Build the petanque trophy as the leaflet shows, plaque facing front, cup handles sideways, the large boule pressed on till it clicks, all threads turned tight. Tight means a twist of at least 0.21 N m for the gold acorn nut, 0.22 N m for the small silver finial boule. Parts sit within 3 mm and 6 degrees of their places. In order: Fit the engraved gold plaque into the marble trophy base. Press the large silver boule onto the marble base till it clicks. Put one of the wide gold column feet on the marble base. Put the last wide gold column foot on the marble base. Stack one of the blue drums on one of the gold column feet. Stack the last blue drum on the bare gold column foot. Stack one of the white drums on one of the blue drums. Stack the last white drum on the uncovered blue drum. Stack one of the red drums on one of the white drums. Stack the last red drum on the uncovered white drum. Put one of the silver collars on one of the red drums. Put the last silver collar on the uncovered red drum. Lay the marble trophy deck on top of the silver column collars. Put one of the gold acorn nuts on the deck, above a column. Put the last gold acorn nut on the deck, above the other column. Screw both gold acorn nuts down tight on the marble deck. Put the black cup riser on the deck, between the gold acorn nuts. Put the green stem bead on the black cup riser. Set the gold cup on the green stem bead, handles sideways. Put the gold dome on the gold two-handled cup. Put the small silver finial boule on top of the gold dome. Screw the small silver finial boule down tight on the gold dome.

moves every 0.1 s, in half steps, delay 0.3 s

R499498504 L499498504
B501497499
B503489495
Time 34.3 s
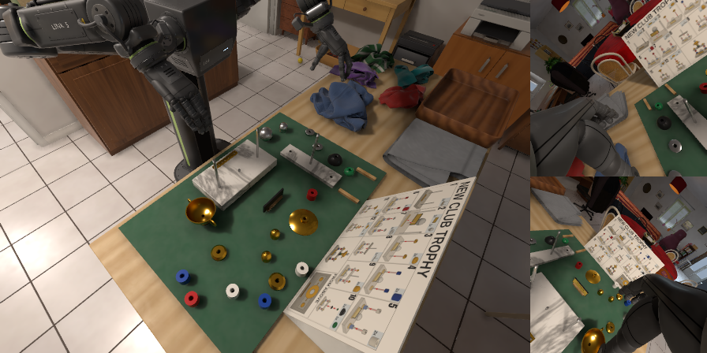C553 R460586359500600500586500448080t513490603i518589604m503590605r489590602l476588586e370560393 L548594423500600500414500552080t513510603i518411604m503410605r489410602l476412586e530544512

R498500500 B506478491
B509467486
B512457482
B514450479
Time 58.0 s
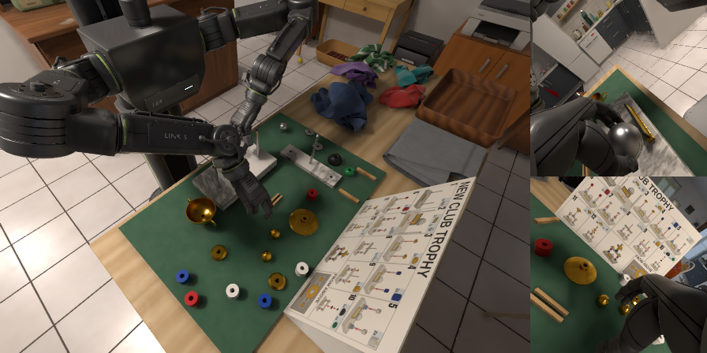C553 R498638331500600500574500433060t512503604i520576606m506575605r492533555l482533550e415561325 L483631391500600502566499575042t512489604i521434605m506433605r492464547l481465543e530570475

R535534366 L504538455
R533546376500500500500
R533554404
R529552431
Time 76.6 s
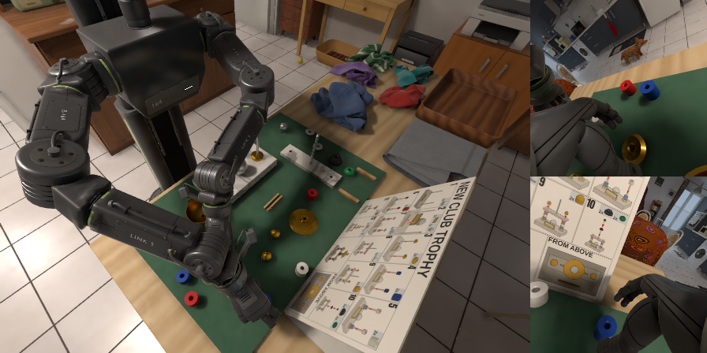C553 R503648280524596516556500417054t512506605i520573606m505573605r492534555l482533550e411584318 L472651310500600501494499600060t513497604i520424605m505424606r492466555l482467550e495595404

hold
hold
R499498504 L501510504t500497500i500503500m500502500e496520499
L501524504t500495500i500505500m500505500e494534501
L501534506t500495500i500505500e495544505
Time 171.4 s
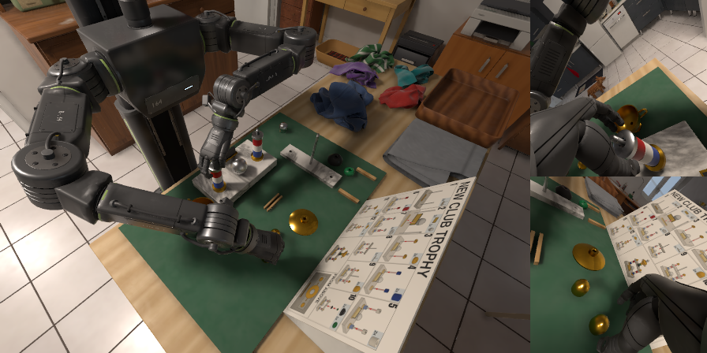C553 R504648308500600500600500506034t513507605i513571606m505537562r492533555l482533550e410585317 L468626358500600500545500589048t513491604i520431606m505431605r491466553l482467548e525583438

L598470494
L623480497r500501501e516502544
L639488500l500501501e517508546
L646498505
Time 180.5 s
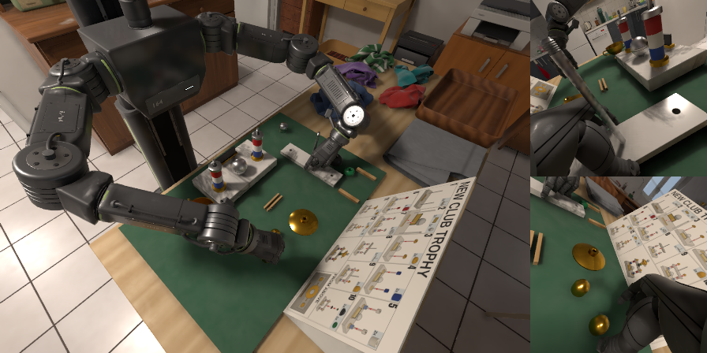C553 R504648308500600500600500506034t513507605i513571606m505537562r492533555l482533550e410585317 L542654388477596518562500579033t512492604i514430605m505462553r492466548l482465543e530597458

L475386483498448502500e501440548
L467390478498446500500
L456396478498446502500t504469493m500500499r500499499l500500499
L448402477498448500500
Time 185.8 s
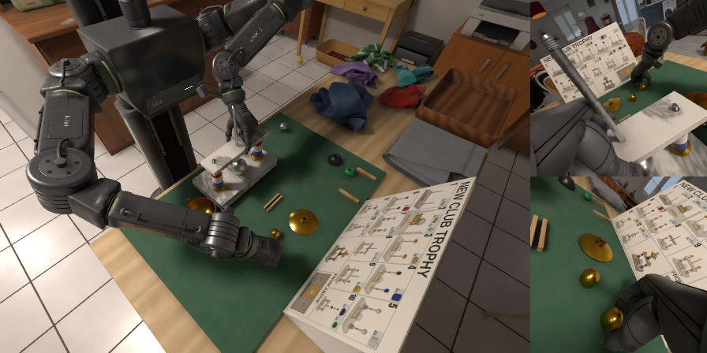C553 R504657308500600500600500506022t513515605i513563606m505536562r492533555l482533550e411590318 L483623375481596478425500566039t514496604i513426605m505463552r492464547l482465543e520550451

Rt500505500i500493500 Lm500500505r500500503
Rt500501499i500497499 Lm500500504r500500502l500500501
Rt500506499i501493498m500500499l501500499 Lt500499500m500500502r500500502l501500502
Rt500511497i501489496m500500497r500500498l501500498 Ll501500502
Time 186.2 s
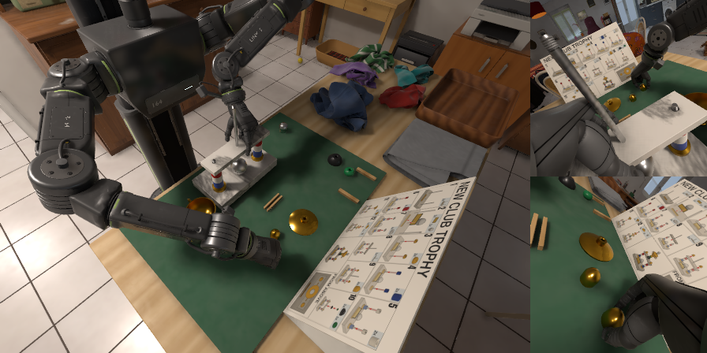C553 R504658308500600500600500506014t513520605i513557606m505536562r492533555l482533550e411591318 L483623375481596478425500566047t513502604i513421605m505463559r492466553l482467547e520550451

Rt501514496i502488496
Rt501513497m500500497r500500497l500500498
Rt501513497i502488497m500500497l500500498
Rr500500498
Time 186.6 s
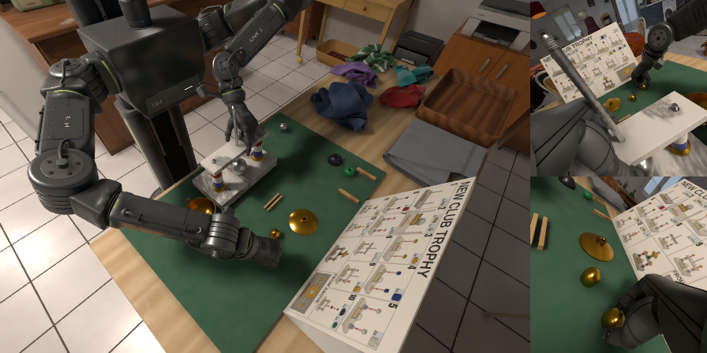C553 R504658308500600500600500506012t513521604i513555605m505537560r492533554l482533549e411591318 L483623375481596478425500566046t513501604i512421605m505463562r492466555l482467549e520550451

Rm500500497r500500498l501500498
R499496504
Rm500500498r500500498l500500498
Ri501487496m500500498r500500498l500500498
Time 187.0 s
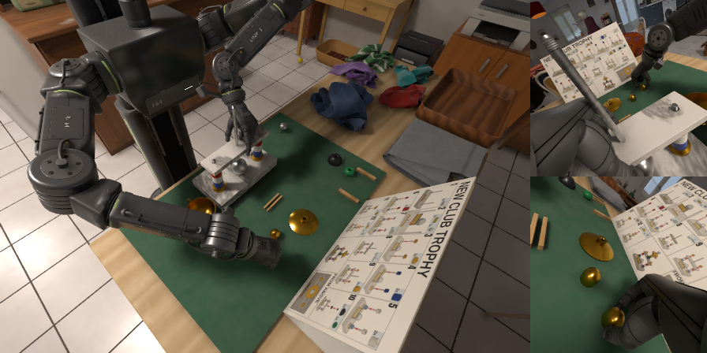C553 R504658308500600500600500506012t513522604i513555606m505537557r492533552l482533547e411591318 L483623375481596478425500566046t513501604i512421605m505463562r492466555l482467550e520550451

hold
hold
R499474504500492500500m500501499r500501499l500501499e504488501 L498482502e493484507
R497448508500484500500 L501466504502502498500
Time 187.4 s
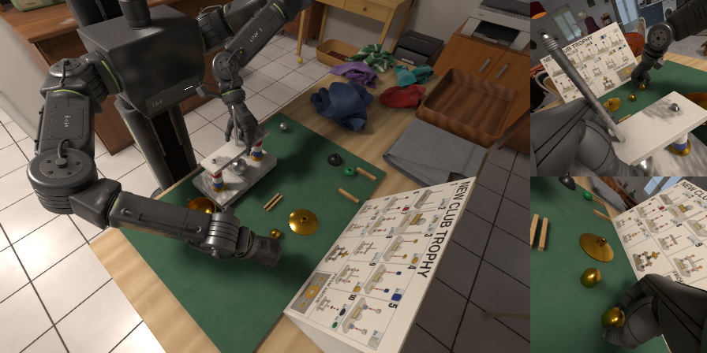C553 R504657308500600500600500506012t513522604i513555606m505537554r492533549l482533544e411590318 L483623375481596478425500566046t513501604i512421605m505463562r492466555l482467550e520550451

R493418521500472500500 L505458509507508493500
R487400534500464500500 L513460518510514486500
R477392552500456500500r500501499l500501499 L524466529516522482500
R467390565500452500500 L531472536517526479500
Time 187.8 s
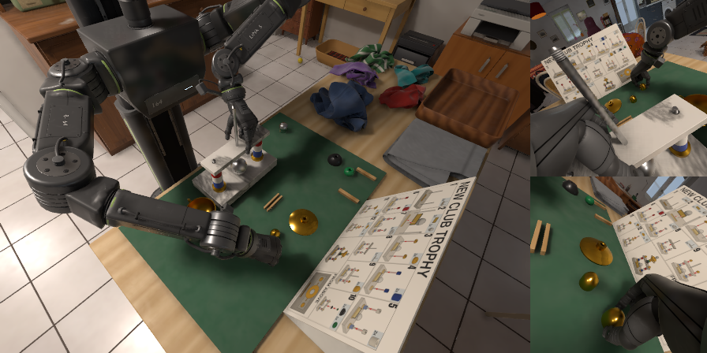C553 R504653309500600500599500511012t513522604i512555606m505538553r492534548l482534543e411589318 L483621375481596479425500566046t513501604i512421605m505463562r492466555l482467550e519548452

R456396577500450502500e469458494 L534476542519528477500
R449404584500450502500 L534480544519528477500
R442414591500450502500r499501500 L530484538517524479500
R435424594500448502500 L525488531514518482500e496488529
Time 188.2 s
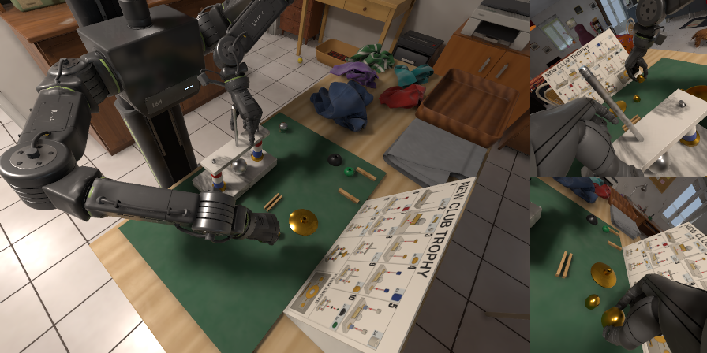C553 R501637316500600500595500532012t513522604i512555606m505538553r492535547l482535543e407584316 L487616379488599488433501574046t513501604i512421605m505463562r492466555l482467550e517544458

R429434599502448502500 L515494520510512488500
R425442600502448502500
R420450604502448502500 L501498506
R418458605500450502500e469486498
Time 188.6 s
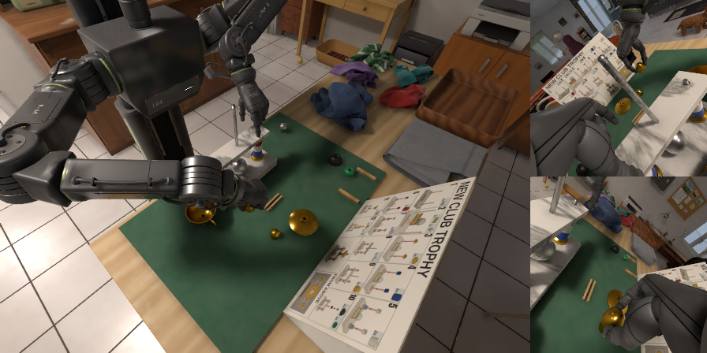C553 R492624329500600499583500556012t513522604i512555606m505538553r491535547l482535542e401578316 L492613385498600498443501582046t513501604i512421605m505463562r492466555l482467550e517543466

R418468603500450502500e469488498
R421478598502452502500e476490499
R431488585502458502500
R445498566502468502500
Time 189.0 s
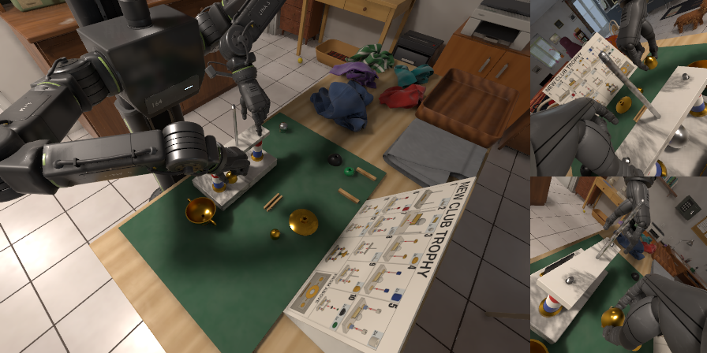C553 R480617345500600499565501576012t513522604i512555606m505538553r491536547l482535542e395575315 L493613386500600500445500583046t513501604i512421605m505463562r492466555l482467550e516542467

R463502542502480502500
R479502523
hold
R495500507500498500500
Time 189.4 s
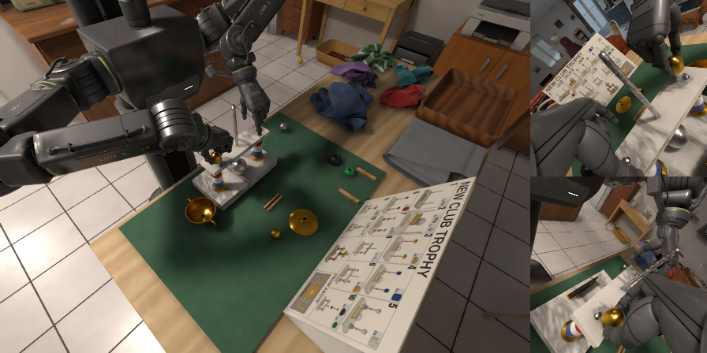C553 R470615357500600499547500588012t513522604i512555606m505538553r491536547l482535542e391574315 L492613386500600500445500583046t513501604i512421605m505463562r492466555l482467550e516542467

R499500504500498500500
hold
hold
hold
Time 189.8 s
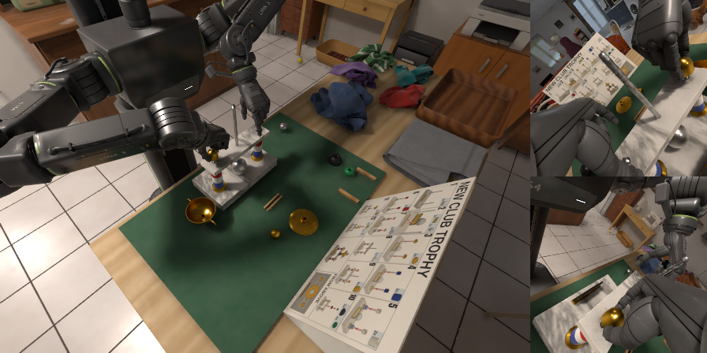C553 R468615359500600500545500589012t513522604i512555606m505538553r491536547l482535542e390575314 L493613386500600500445500583046t513501604i512421605m505463562r492466555l482467550e516542467

R498502500
R498506500
R498508500
R498510500t499512497r500501500
R498510502
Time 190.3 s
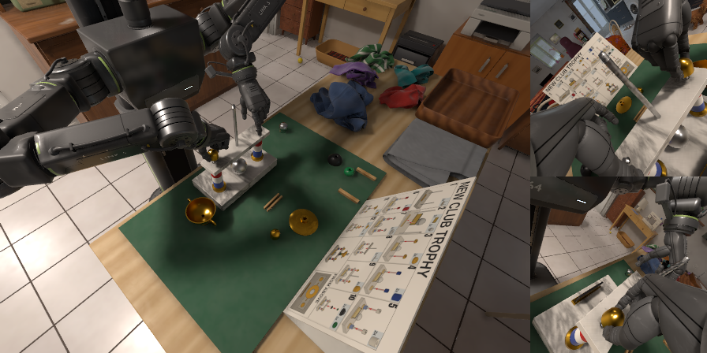C553 R468615359500600500544500590012t513522604i512555606m505538553r491536547l482535542e390575314 L493613386500600500445500583046t513501604i512421605m505463562r492466555l482467550e516542467

R498512502
R498512502
R498510502
Rt502512497
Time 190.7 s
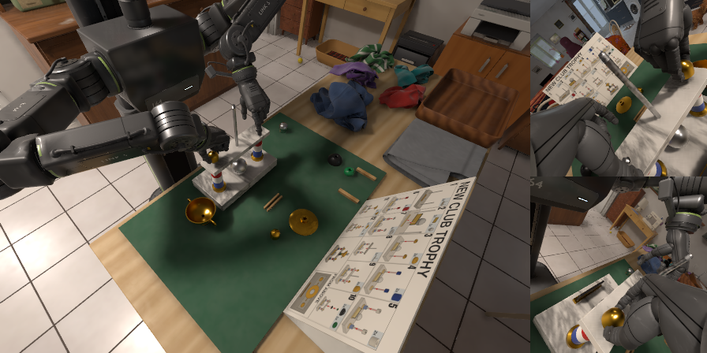C553 R468617359500600500544500590012t512522604i512555606m505538553r491536547l482535542e390576314 L492613386500600500445500583046t513501604i512421605m505463562r492466555l482467550e516542467

hold
R498502502
hold
hold
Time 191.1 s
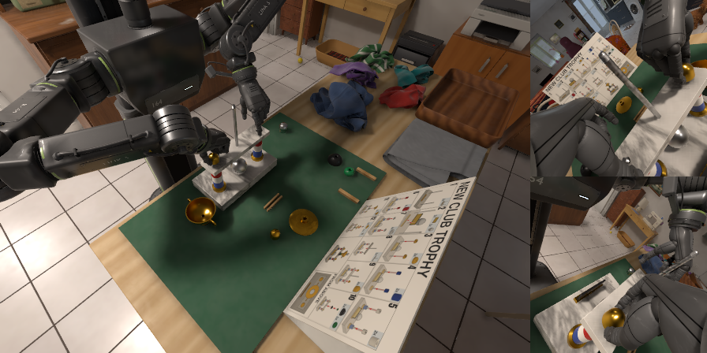C553 R468619359500600500544500590012t511521604i512555605m505538553r491536547l482535542e390576314 L493613386500600500445500583046t513501604i512421605m505463562r492466555l482467550e516542467

Rt501506499i501493499 Lt499495500i500505500
Rt500501500i500500501
Rt500499500i500501500 Lt500495500i500505500
Rt500498500i500501499 L500498502t500496500i500504500
Rt500498500i500502499
Rt500497500i500503500 Lt500493500i500508500m500500498r500500499l500500499
Rt501492500i500509500m500499503r500498502l500499503 Lt500501500i500501500m500500501r499500500l500500501
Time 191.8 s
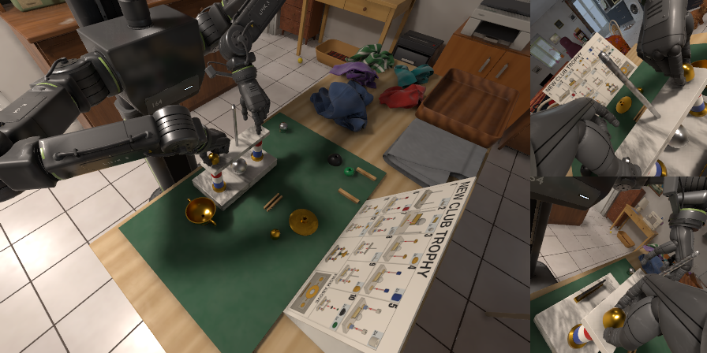C553 R468619359500600500544500590014t511520604i512557606m505538553r491536547l482535542e390577314 L492613386500600500445500583038t512496604i512426605m505463562r492466555l482467550e516542467

Rt501495500m500499506r500499502l500499502 Lt501500500m500500501r500500501l500500501
Ri500505500m500499506r500498505l501498505 Lt500502500i500497500r500500501
Rm500500505r500500504l500499502
Rm500500504r500500503 Li500499500
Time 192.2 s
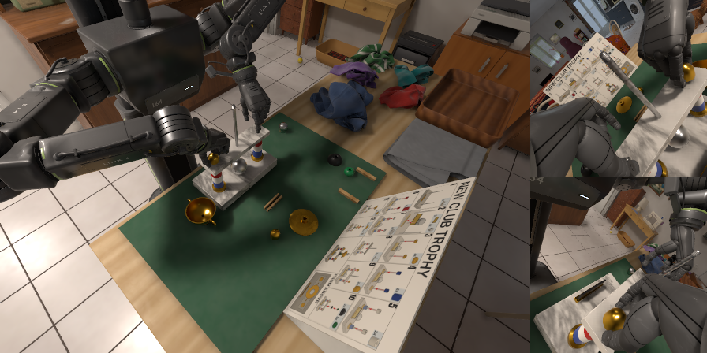C553 R468619359500600500544500590022t512515604i512563606m505537555r491535548l482535544e390577314 L493613386500600500445500583033t512492605i512431605m505463562r492466555l482467550e516542467

Rr500500502l500500501
hold
Rr500500502
R500488500l501500501
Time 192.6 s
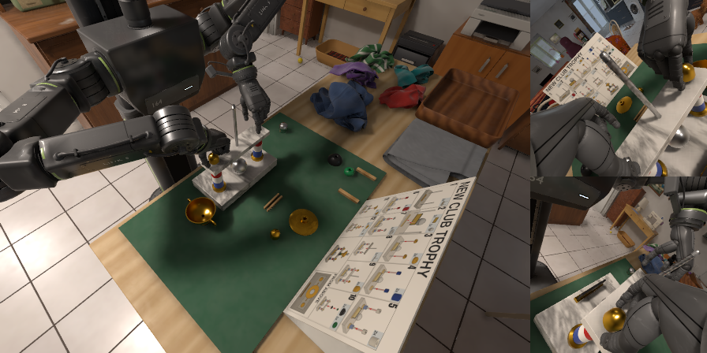C553 R468619359500600500544500590025t512513604i512566606m505536562r491534553l481533547e390577314 L493613386500600500445500583035t513493605i512429605m505463563r492466556l482467550e516542467

R500468500l500500501
R496454503r500499501l500500501 L502496488
R488452504l500500501 L507488465
R470460504 L516482431
R446468502l501500501e452490501 L526478401
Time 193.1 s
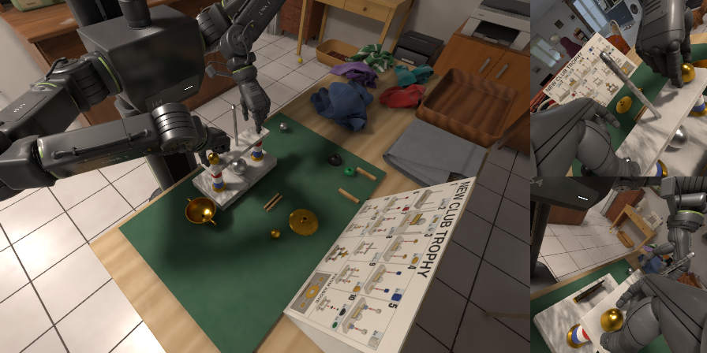C553 R468617359500600500544500590025t512513604i512566606m505536562r492534555l482533548e390576314 L493613386500600500445500583035t513493605i512428605m505463563r492466556l482467550e516542467

R421476501e428494502 L535482380
R399484502 L542494369
R398490504 L544516367e489528394
R408496505 L544540370e488542391
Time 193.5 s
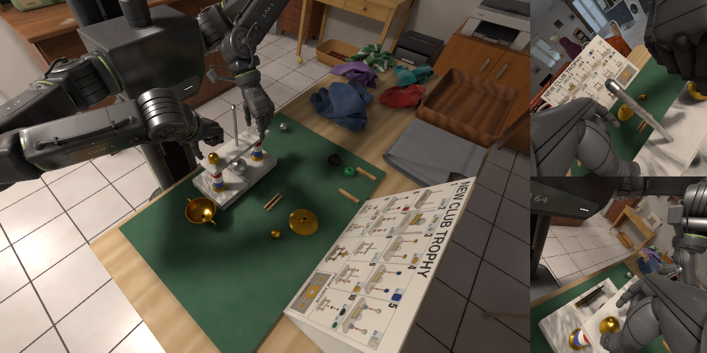C553 R463611359500600500544500590025t512513604i512566606m505536562r492533556l482533549e387574314 L496611375500600501444499583035t513493605i512428605m505463563r492466556l482467550e516541461

R432498506 L539566379
R460500504 L533586388
L528602397e498596401
L523610404e501616409
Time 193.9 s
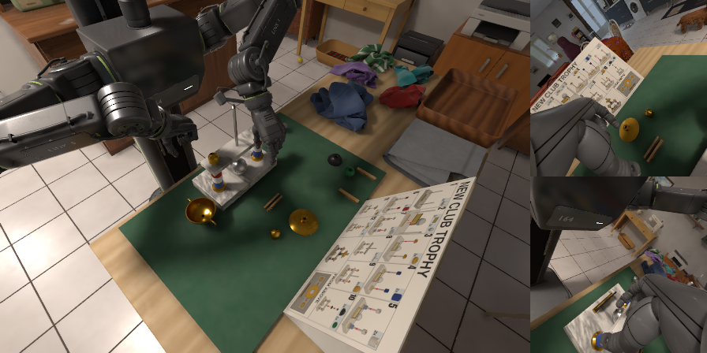C553 R449609359500600500544500590025t512513604i512566606m505536562r492533556l482533550e372575315 L502613355499600501445498583035t513493605i512428605m505463563r492466556l482467550e514545445

L520614410e500630417
L518616415e487622423
L516606425e476606429
L513590437e469584440
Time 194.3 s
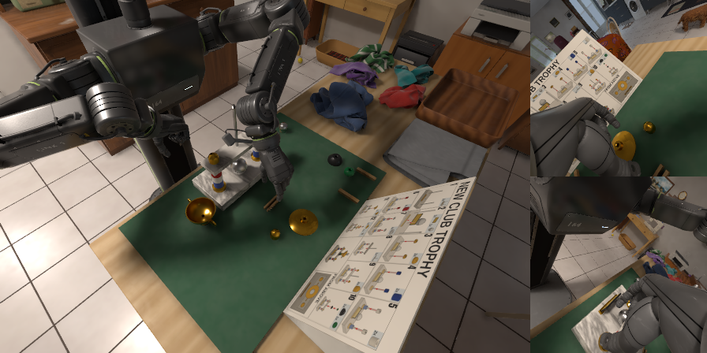C553 R445609359500600500544500590025t512513604i512566606m505536562r492533556l482533550e368576316 L507628338499600501445498583035t513493605i512428605m505463563r492466556l482467550e514558429

L510564456
R499498504 L507538475
hold
hold
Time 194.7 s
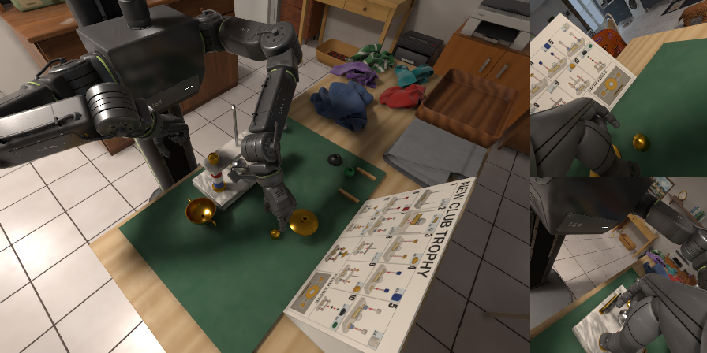C553 R445609359500600500544500590025t512513604i512566606m505536562r492533556l482533550e368576316 L510644326499600501445498583035t513493605i512428605m505463563r492466556l482467550e511575418

L500500502498500498500
hold
hold
hold
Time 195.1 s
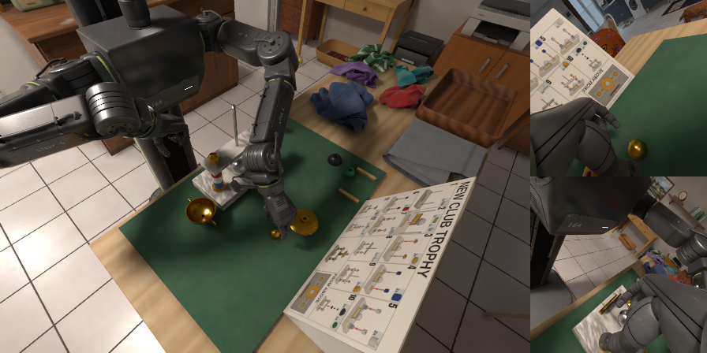C553 R445609359500600500544500590025t512513604i512566606m505536562r492533556l482533550e368576316 L510648324500600500445499583035t513493605i512428605m505463563r492466556l482467550e509579415

hold
hold
R501500504 L501498504
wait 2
L501516504t500495500i500505500
L503534504
L501548504i500505500
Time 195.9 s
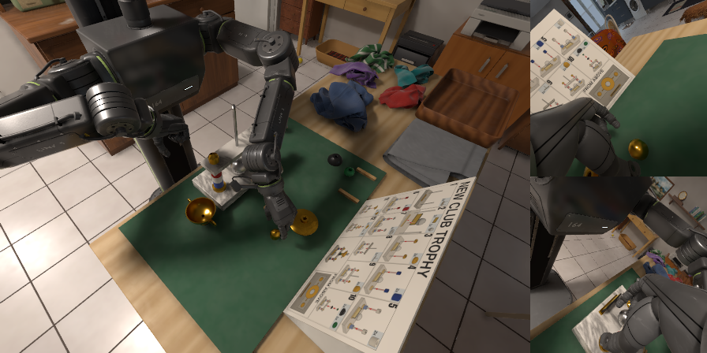C553 R445609359500600500544500590025t512513604i512566606m505536562r492533556l482533550e368576316 L510648324500600500445500583035t513493605i512428605m505463563r492466556l482467550e509579415

L501550504t500496500i500505500
L499540504t500496500i500505500e502542498
L501526504t500496500i500505500
L501514504500500500500t500496500i500505500
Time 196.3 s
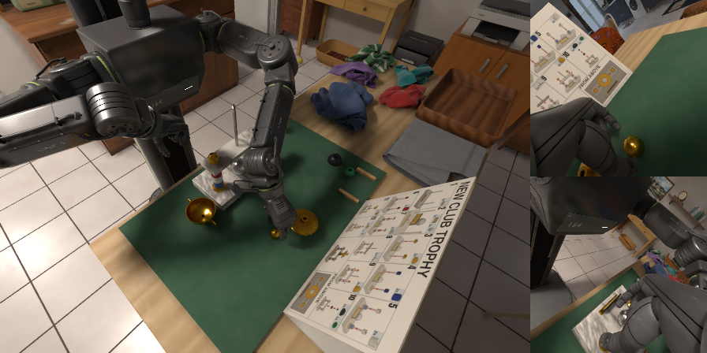C553 R445609359500600500544500590025t512513604i512566606m505536562r492533556l482533550e368576316 L511653324500600500444500583028t513489605i512434605m505463563r492466556l482467550e509581415

Lt500496500i500505500
Lt500496500i500505500
Lt500495500i500506500
Lt500495500i500506500
